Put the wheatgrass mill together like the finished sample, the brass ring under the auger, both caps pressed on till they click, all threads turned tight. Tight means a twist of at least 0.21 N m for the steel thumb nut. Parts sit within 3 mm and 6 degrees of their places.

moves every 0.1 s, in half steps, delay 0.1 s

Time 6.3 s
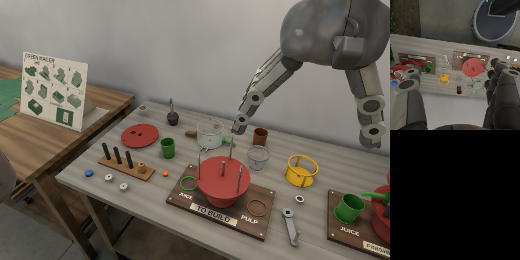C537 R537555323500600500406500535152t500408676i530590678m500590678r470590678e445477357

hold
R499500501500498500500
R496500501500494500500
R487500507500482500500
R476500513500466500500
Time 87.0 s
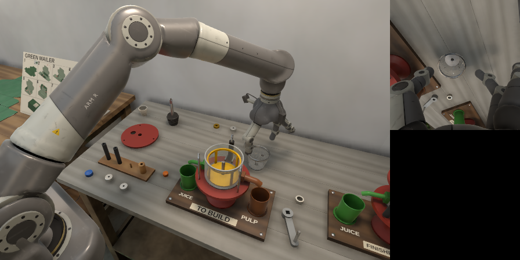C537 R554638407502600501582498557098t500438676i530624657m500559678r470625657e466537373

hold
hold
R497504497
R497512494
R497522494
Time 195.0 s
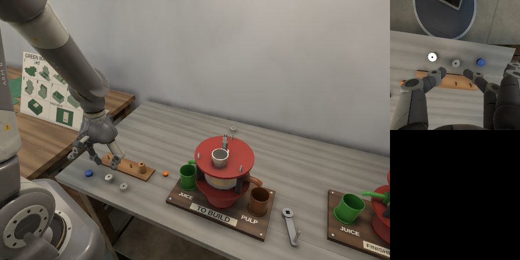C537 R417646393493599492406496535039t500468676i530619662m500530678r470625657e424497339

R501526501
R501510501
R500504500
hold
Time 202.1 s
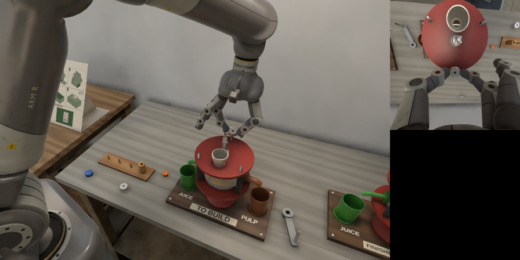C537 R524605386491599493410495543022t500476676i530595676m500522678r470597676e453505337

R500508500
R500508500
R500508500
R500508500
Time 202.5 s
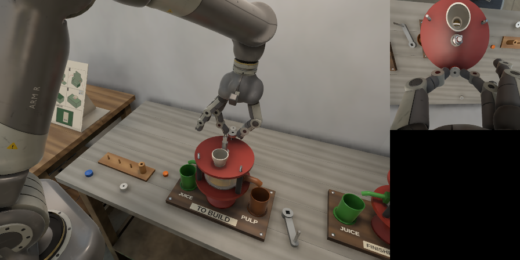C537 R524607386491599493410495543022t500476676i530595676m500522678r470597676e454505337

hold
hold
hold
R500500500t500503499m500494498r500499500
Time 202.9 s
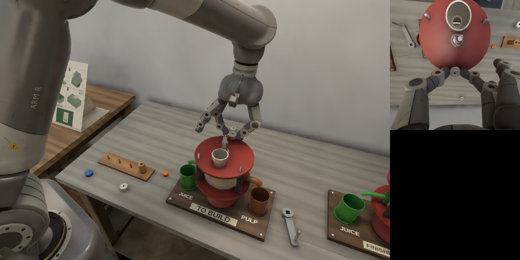C537 R524608386491599493410495543022t500476676i530595676m500522678r470597676e454505337

Rt500499500m500499500r500499500
Rt500498500m500501500r500501500
Rt500497500m500503500r500501500
hold
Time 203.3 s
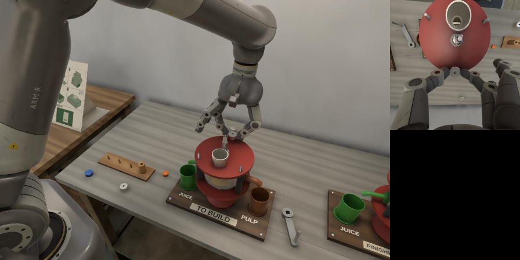C537 R524608386491599493410495543025t500475676i530595676m500523678r470597676e454505337

hold
Ri500511494r500510494
Rt500499500i500519490m500501500r500515491
R497502500503500494500i500523486r500516490
R496504499511500486500r500516489
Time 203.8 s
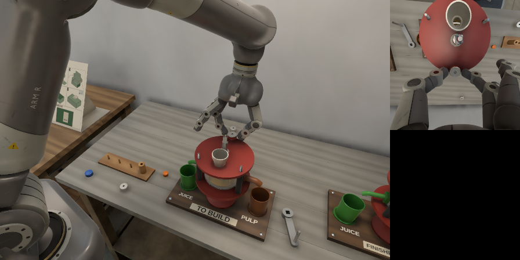C537 R524608386491599493410495543029t500473676i530605671m500525678r470605671e454505337

R487504484513500484500t500502500i500511491m500498500r500514489
R480502460507500490500t500505499i500505496m500493498r500505496
R496500462t500502500i500505496m500498500r500504496
R527500484t500504499i500501499m500495499r500502498
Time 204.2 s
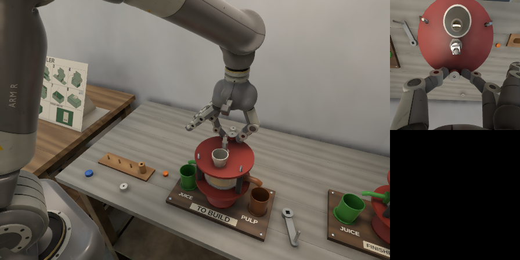C537 R522609382500600500410500543027t500474676i530622659m500523678r470621660e447500331

R544500515t500499500i500502498m500502501r500505496
R537502539
R524500558r500505496
R503504557i500503497m500485497r500502498
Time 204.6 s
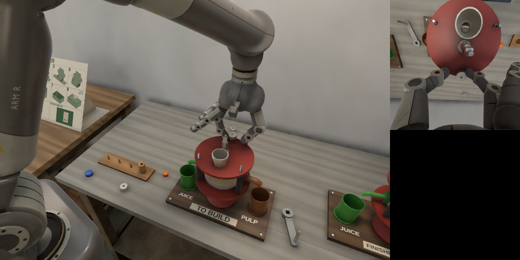C537 R527609385500600500409500542038t500475675i530622659m500536680r470623658e452504335

R477500534m500486497
R455498511m500496499r500501499
R452498486i500504496m500501500r500503497
R462500462
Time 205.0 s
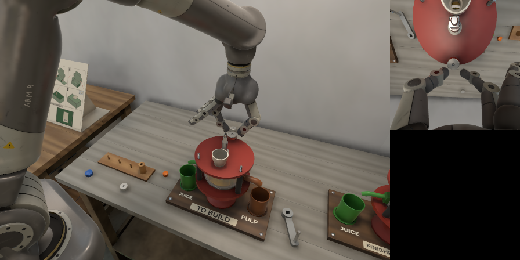C537 R523609391500600500410500543024t500474675i530622660m500521677r470622659e450503336

R474502444t500506499
R493500445t500513498
R521500467t500512498
R545502489t500505499
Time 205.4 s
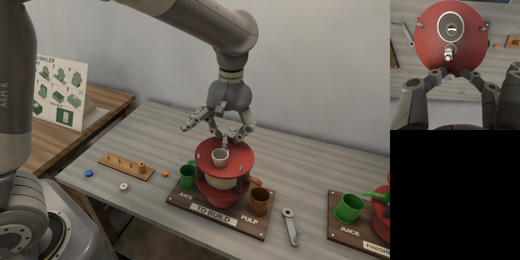C537 R520609381501600500410501543027t500473676i530622659m500523678r470622659e445500330

R548502514t500501500
R538500538t500498500
R524500555m500492499
R503504554m500484497
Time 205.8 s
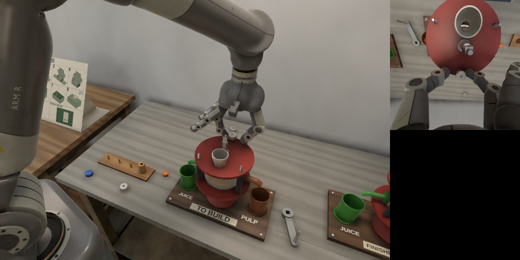C537 R527609384499600500409499542037t500476676i530622659m500536680r470622659e451503334

R475500534m500485497
R452496511m500496499
R453498485m500501500
R463500461m500503501
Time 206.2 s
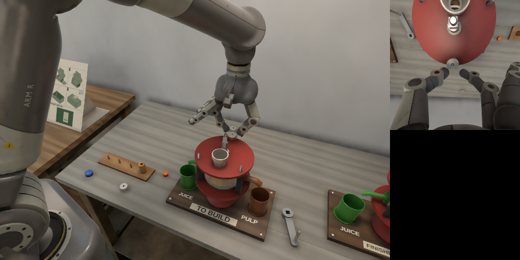C537 R523609391500600500410500543023t500474676i530622659m500520677r470622659e450503336

R473504445t500506499
R493500448t500512498
R524500467t500512497
R545502489t500505499
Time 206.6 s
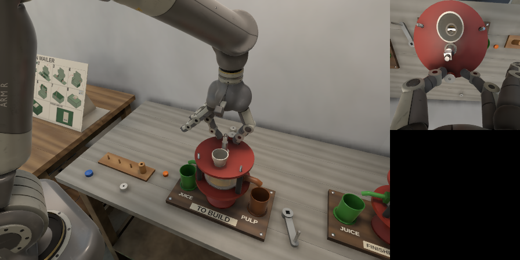C537 R519609382501600500409501542029t500471677i530622659m500523678r470622659e445499330

R548502514t500501500
R538500538t500498501
R524500555m500492498
R502502552t500499500m500484496
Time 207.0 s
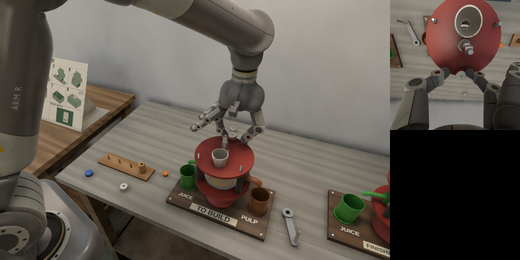C537 R527609385499600500409499542037t500475676i530622659m500536681r470622659e452504335

R475500534m500486497
R453498513m500496499
R453498485m500501501
R463498461
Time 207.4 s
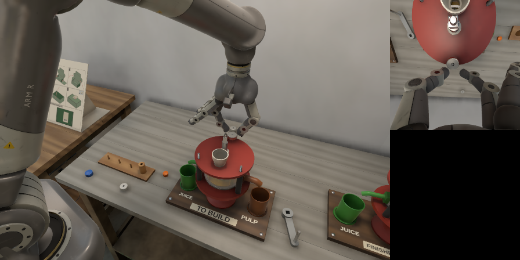C537 R523609391500600500410500543023t500474676i530622659m500521677r470622659e450503336

R473502442
R491502446t500512498m500501500
R523500469t500512497m500501500
R547502490t500504499
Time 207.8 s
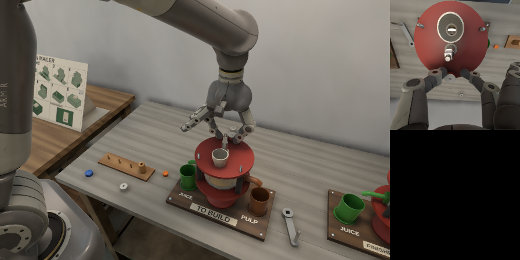C537 R519609382501600500409501542028t500471677i530622659m500523678r470622659e445499330

R548502514
R537500537t500498501
R524500555m500492498
R503504554m500484497
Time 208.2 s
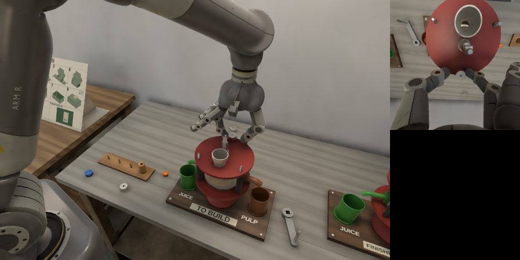C537 R527609384499600500409499542037t500476676i530622659m500536681r470622659e451503333

R475500534t500499500m500486497
R452496511m500496499
R453498485m500501500
R463500461
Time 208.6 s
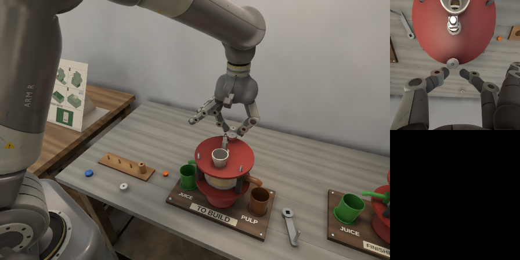C537 R522609391501600500409501542026t500471677i530622659m500521677r470622659e448502334

R474504444t500506499m500502501
R491502446t500512497
R523500469t500512497
R545502489t500505499
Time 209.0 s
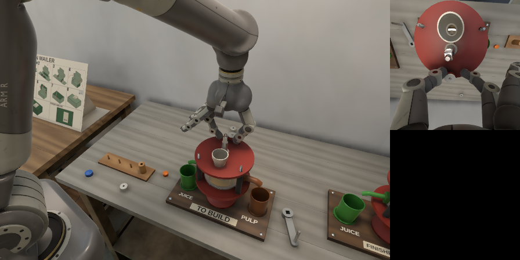C537 R520609381501600500409501542027t500473676i530622659m500523678r470622659e446500330

R548502514t500500501
R538500538t500498501
R526500554m500492498
R503504551t500499500m500484496
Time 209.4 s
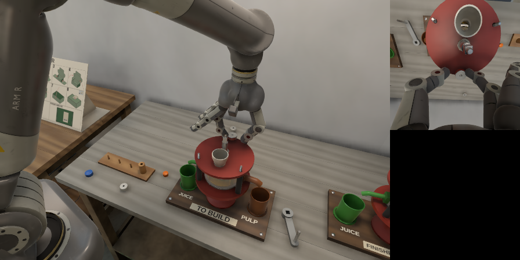C537 R527609386499600500409499542037t500475676i530622659m500536681r470622659e453504335

R475500534m500486496
R452498511m500496499
R452498486m500501501
R463500461m500503501
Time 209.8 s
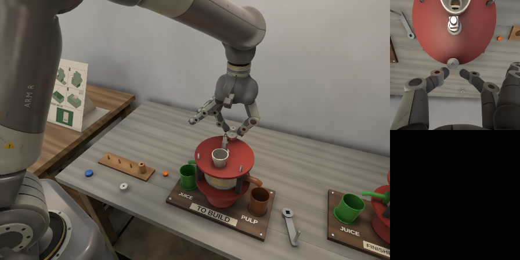C537 R523609391500600500410500543023t500474676i530622659m500521677r470622659e450503336

R473502445
R493502448t500512497
R523500469t500512497
R545502489t500505499
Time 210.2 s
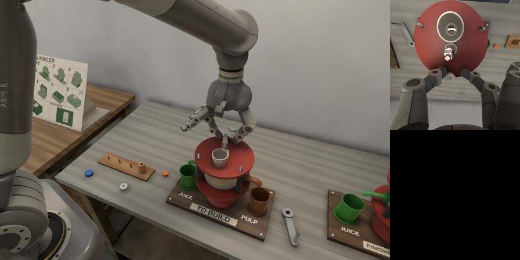C537 R519609382501600500409501542029t500471677i530622659m500523678r470622659e445500330

R547502513t500501500
R537500537t500498501
R526500554m500492499e520518534
R504504552m500485497
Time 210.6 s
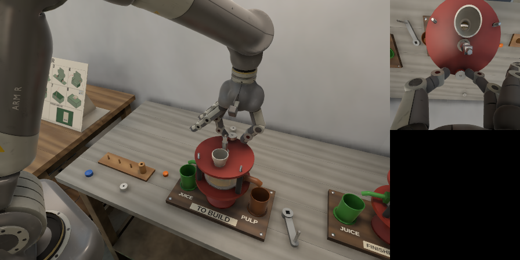C537 R527609384499600500409499542037t500476676i530622659m500536680r470622659e451503333

R475500534t500499500m500485497
R453496510m500496499
R452498486m500501500
R463500461
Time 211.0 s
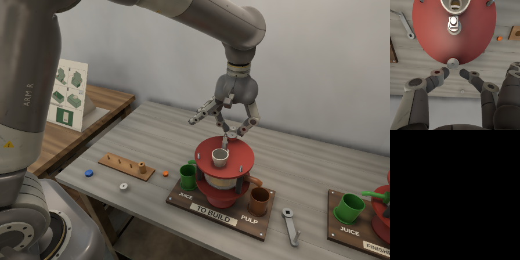C537 R522609391501600500409501542026t500472677i530622659m500521677r470622659e448502335

R474504444t500506499
R491506446t500511498
R523504469t500511497
R545502489t500504499
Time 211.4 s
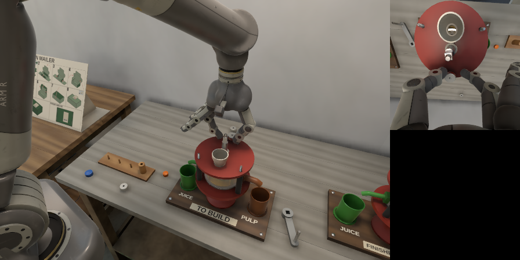C537 R520609381501600500409501543026t500473676i530622659m500523678r470623659e445500331

R542500500t500501500
R521500501t500498500
R510500504
Rt500499500m500492498
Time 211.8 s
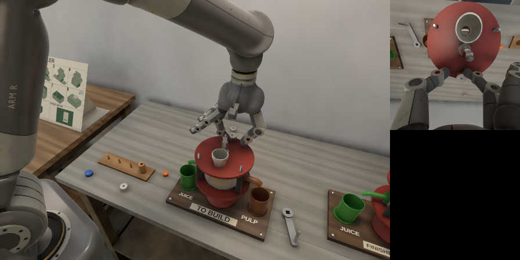C537 R526609380500600500409500542031t500475676i530622659m500530679r470623659e449501332

Rm500490498
Rm500489498
R514500517m500488498
R524500541m500487497
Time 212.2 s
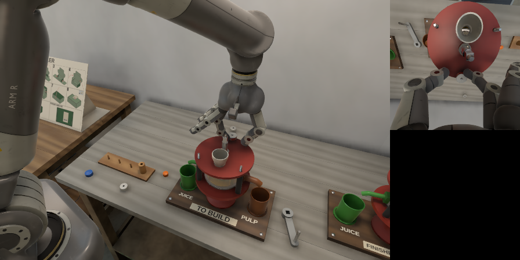C537 R526609380499600500409500542033t500474675i530622659m500530679r470623659e450502333

R521500555m500483496
R504502552m500478495
R476500533m500481495
R455498511m500495499
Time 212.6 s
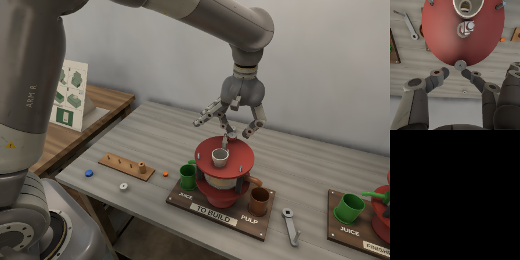C537 R528609390500600500409500542023t500474675i530622659m500521677r470623659e452504337

R453498487m500506502
R463500461m500509502
R474504444
R491504446t500511498m500504501
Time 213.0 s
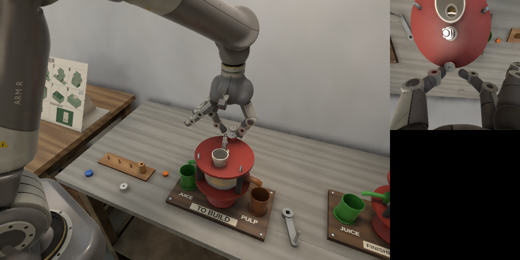C537 R520609386501600500409501542032t500465677i530622659m500521677r470623659e445500332

R523502469t500511498
R545502489t500504499
R548502514t500501500
R538500538t500498501
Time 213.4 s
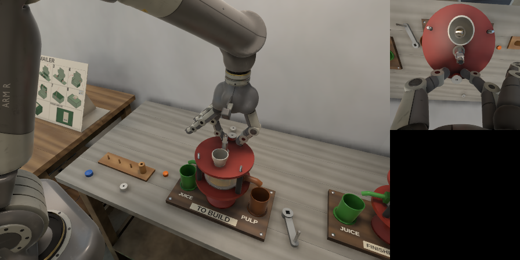C537 R524609380500600500410500543024t500476675i530622659m500524678r470623659e447501331

R526500554m500492498
R503504551t500499500m500484496
R473500533m500486497
R452496511m500496499
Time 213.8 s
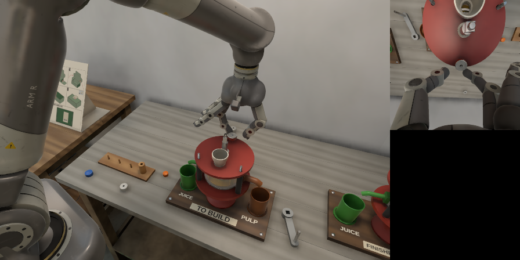C537 R528609390500600500410500543028t500475676i530622659m500525678r470623659e453504337

R452498486m500501501
R463500461m500503501
R474504444
R491504446t500511498
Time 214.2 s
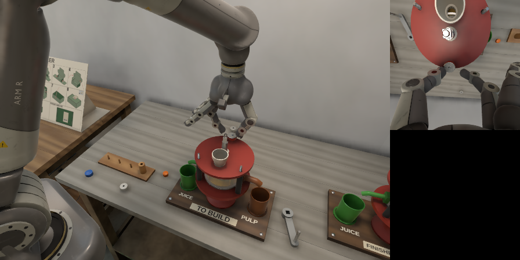C537 R521608388502600500409502542034t500465677i530622659m500522678r470623659e446501333

R523504469t500511498
R547504490t500504499
R548502514t500501500
R537500537t500498500
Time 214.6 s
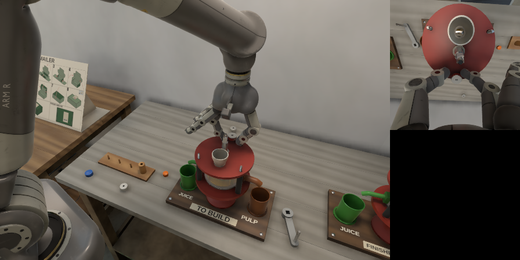C537 R524609380500600500410500543024t500476676i530622659m500524678r470623659e447501331

R524500552m500492498
R504502552m500485497
R475500534m500486497
R452498511m500495499
